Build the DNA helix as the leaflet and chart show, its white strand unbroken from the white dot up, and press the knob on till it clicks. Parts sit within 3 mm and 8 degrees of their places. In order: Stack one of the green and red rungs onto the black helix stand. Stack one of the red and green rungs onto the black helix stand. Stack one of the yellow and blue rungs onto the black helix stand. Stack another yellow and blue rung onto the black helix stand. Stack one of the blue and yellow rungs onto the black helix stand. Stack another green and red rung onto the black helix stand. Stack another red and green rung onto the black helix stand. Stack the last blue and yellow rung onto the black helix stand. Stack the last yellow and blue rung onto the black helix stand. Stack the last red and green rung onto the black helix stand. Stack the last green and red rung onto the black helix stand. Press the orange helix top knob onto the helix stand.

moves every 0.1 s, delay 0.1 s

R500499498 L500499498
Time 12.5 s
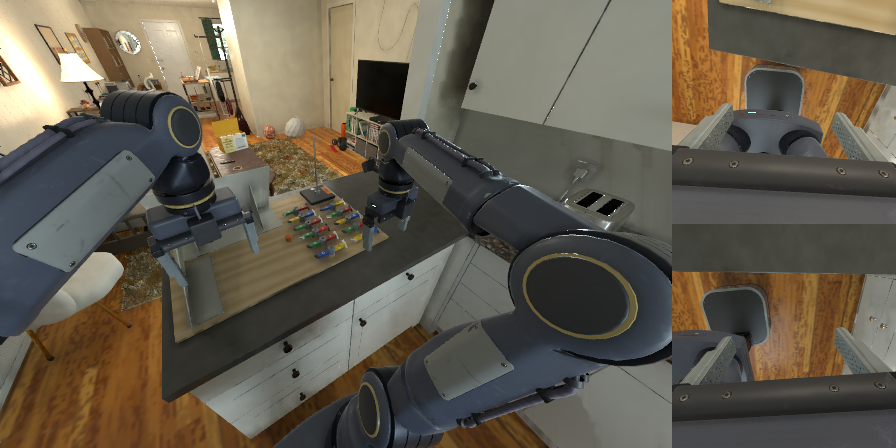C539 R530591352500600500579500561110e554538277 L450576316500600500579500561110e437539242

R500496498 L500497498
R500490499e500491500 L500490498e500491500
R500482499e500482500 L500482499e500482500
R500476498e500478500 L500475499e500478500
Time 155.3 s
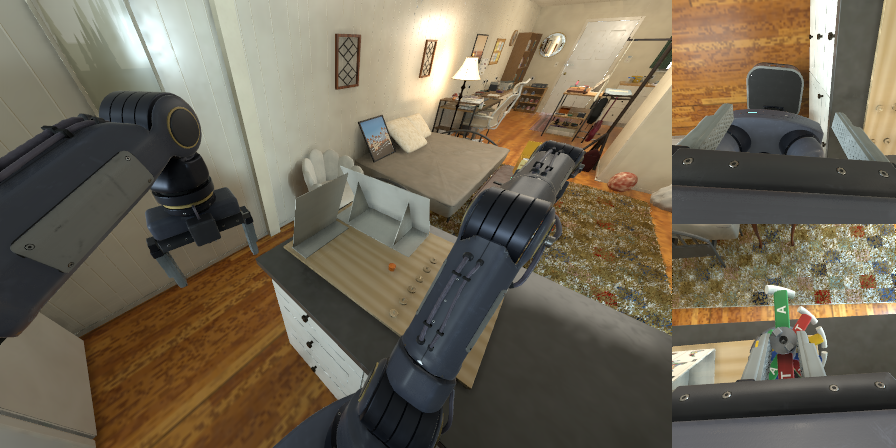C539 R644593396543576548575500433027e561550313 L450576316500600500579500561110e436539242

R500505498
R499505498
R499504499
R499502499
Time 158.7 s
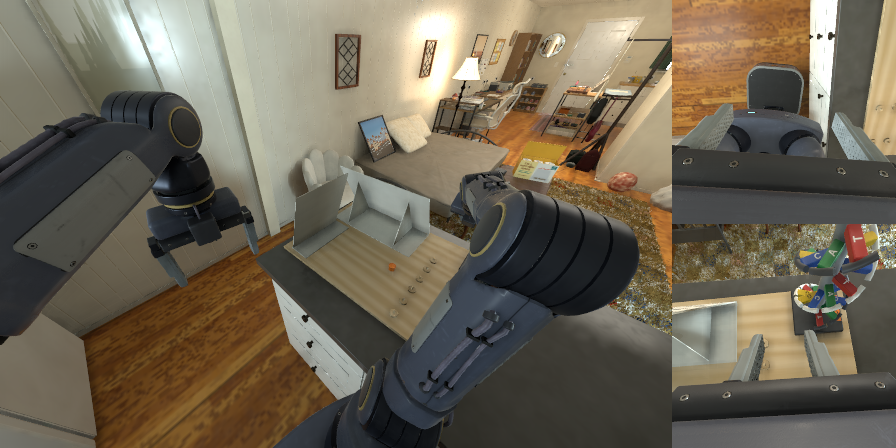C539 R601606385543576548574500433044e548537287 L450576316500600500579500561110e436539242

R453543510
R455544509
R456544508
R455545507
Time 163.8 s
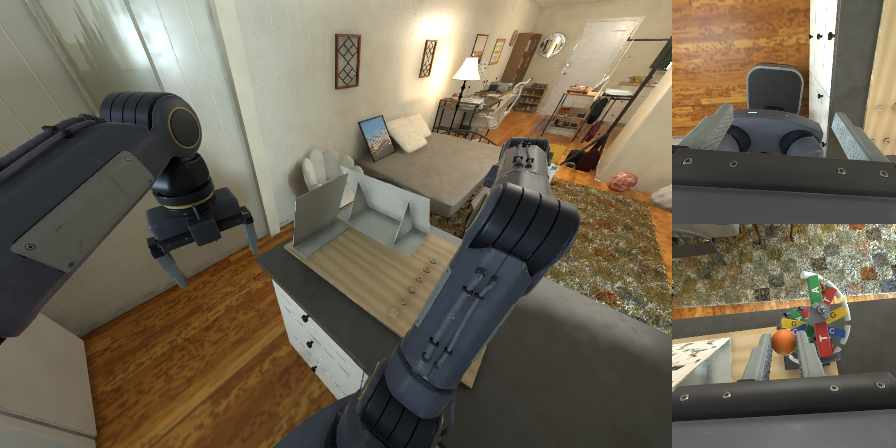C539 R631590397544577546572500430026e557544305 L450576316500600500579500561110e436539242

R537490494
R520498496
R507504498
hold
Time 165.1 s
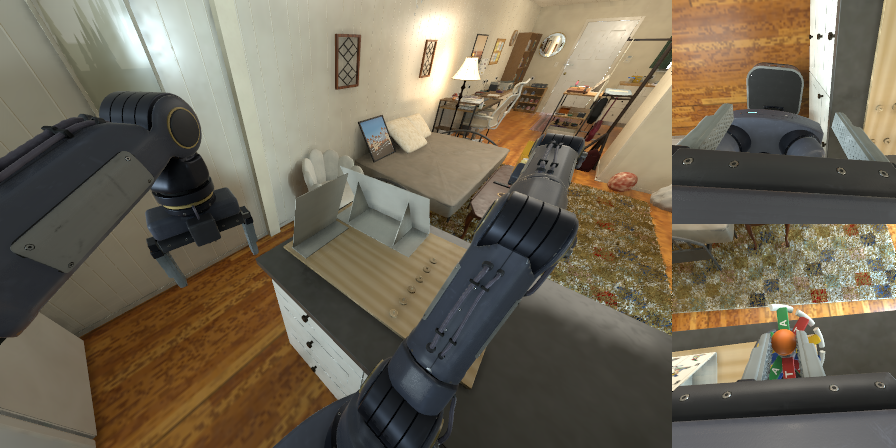C539 R644589396545577546572500430026e565551310 L450576316500600500579500561110e436539242

R499504498
R499505498
R499506499
R499508499
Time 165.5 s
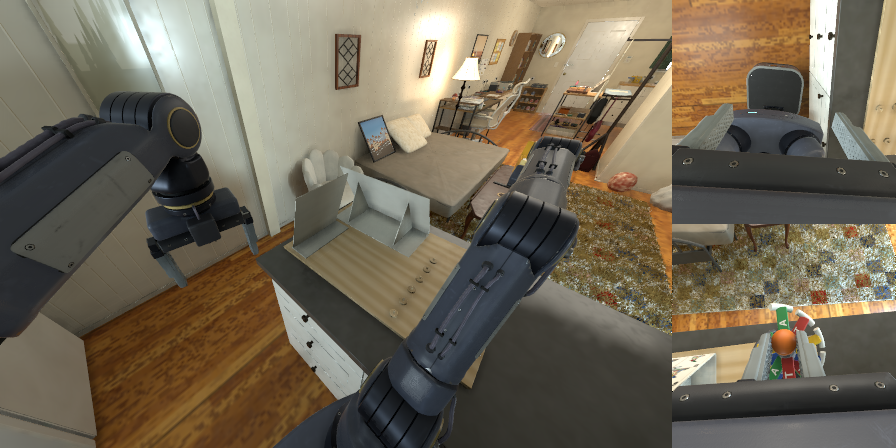C539 R644590396546576547571500430026e565550310 L450576316500600500579500561110e436539242

R499510499
R499512499
R499507499
R499508499
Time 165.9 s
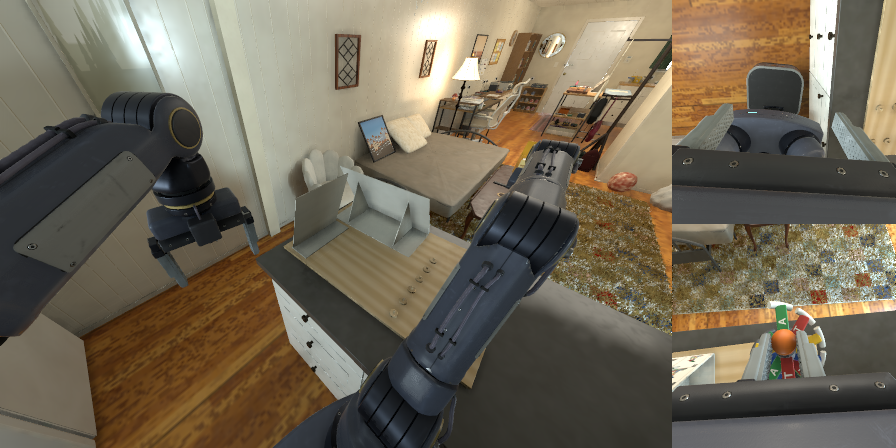C539 R644592396546576547571500430026e565550310 L450576316500600500579500561110e436539242

hold
hold
R499509499
R499511499
R499512499
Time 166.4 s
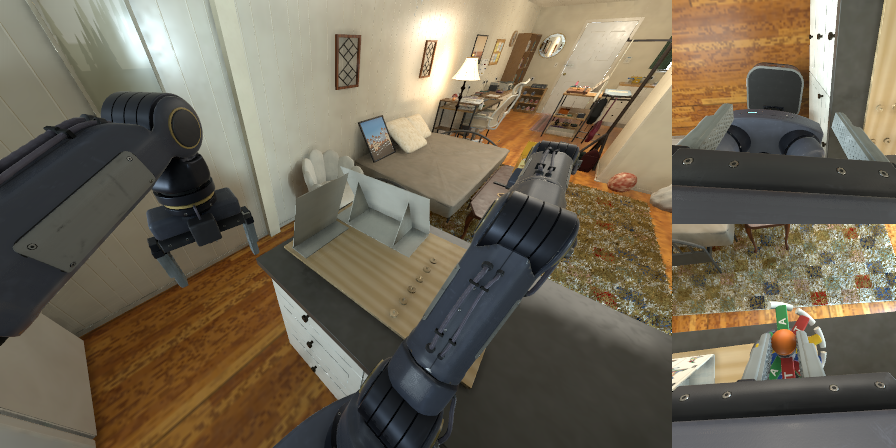C539 R644592396546575547571500430026e565550310 L450576316500600500579500561110e437539242

R499514499
R499516499
R499517499
R499517499
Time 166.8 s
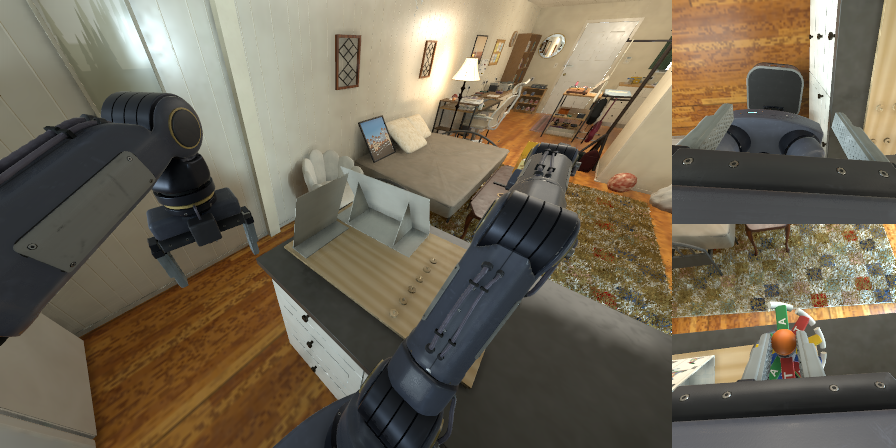C539 R644592396547574548571500430026e565550310 L450576316500600500579500561110e437539243

hold
hold
R499513499
R499510499
R499508499
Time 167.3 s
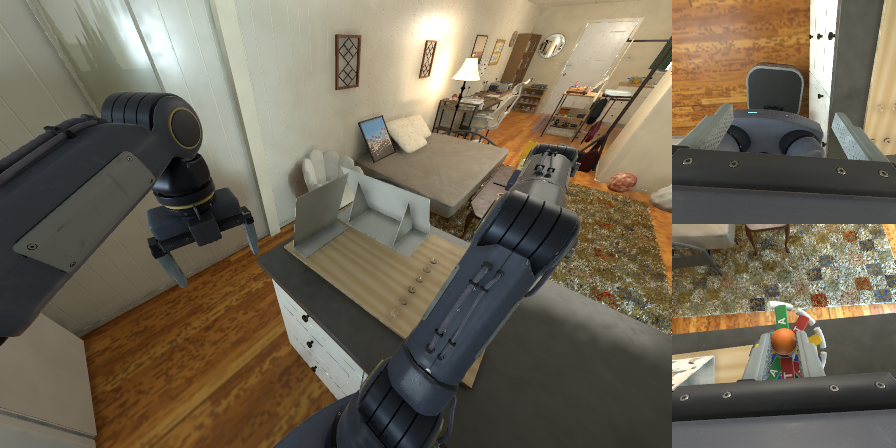C539 R644593396547575548571500430026e565550310 L450576316500600500579500561110e437539242

R499506499
hold
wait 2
R500499499500500500500
hold
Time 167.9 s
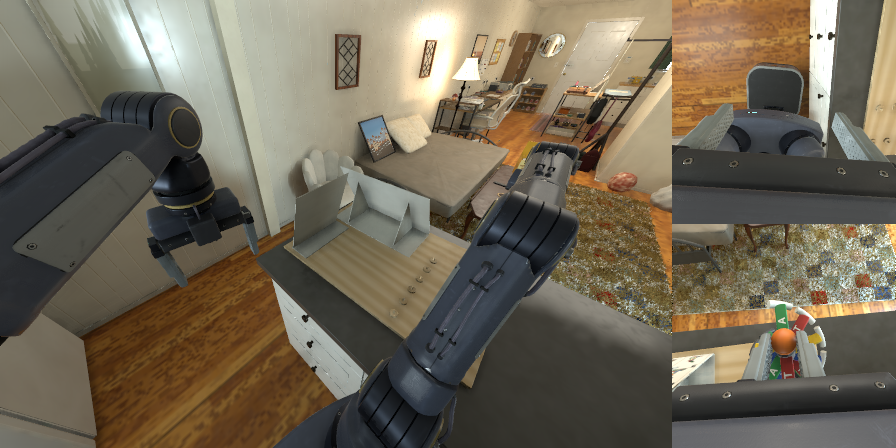C539 R644593396546576547571500430026e565550310 L450576316500600500579500561110e436539242

hold
hold
R499499498
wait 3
R500499498500500500530
hold
hold
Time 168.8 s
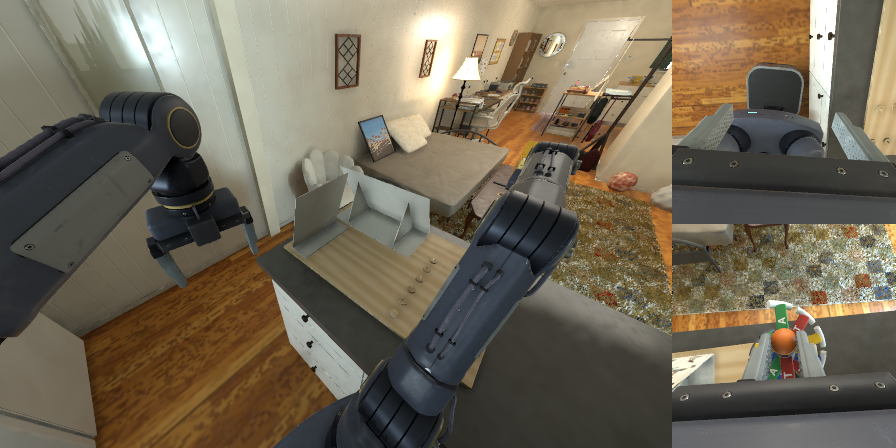C539 R644593396546576547571500430026e565550309 L450576316500600500579500561110e436539242

hold
hold
hold
hold
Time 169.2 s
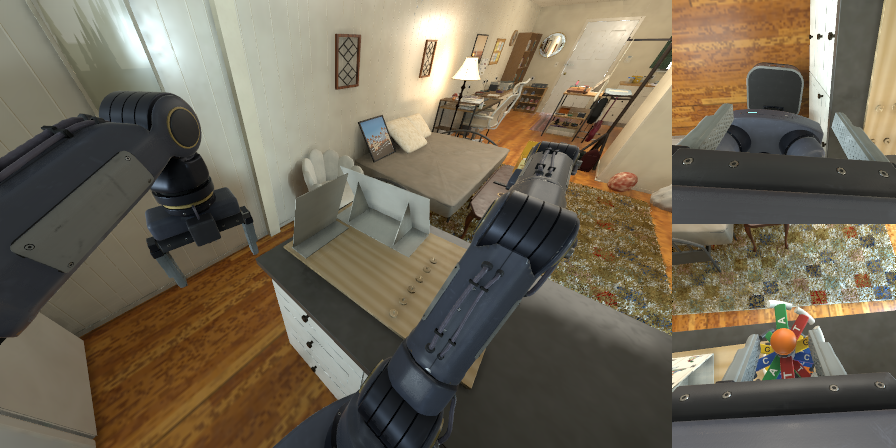C539 R644593396546576546571500430056e565550309 L450576316500600500579500561110e436539242

hold
R498498497
R492496492500500501500
R485492486
R478483478500500501500
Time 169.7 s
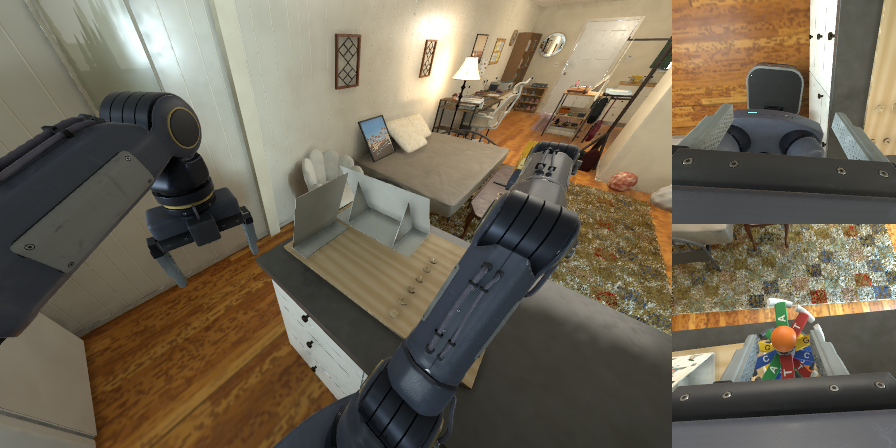C539 R643592394545576546571500430056e564549308 L450576316500600500579500561110e436539242

R473475472
R471471469
R472473470
R477478476
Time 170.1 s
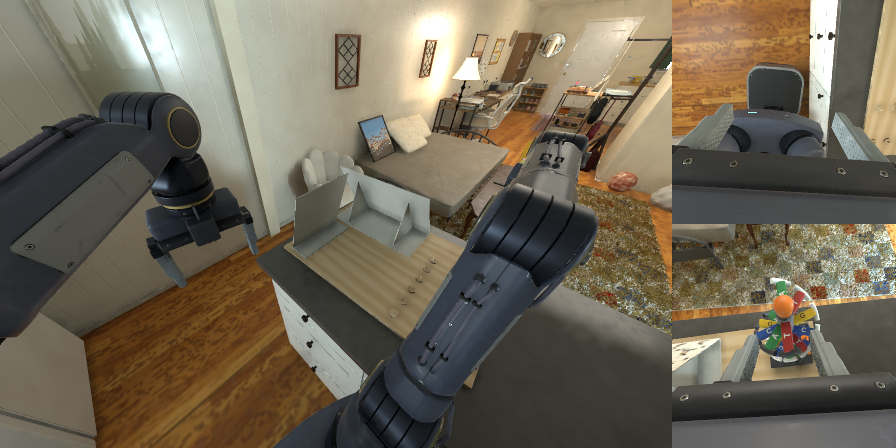C539 R632583384545576547571501430056e554541298 L450576316500600500579500561110e436539242

R485485483499500501500
R493492491
hold
hold
